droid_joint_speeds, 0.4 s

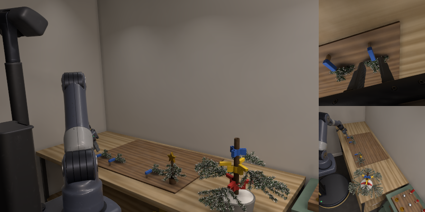R joints -56 46 76 -28 47 73, 441 423 82, 42 0 -91, -1 100 -1, 30. Torso joints 507. Base. Camera -466 -814 590, 76 63 -18, 63 -77 -4

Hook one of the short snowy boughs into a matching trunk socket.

[0.06, 0.18, -0.07, -0.07, -0.12, 0.05, 0.73, 0.000, 0.000, 0.000, 0.000]
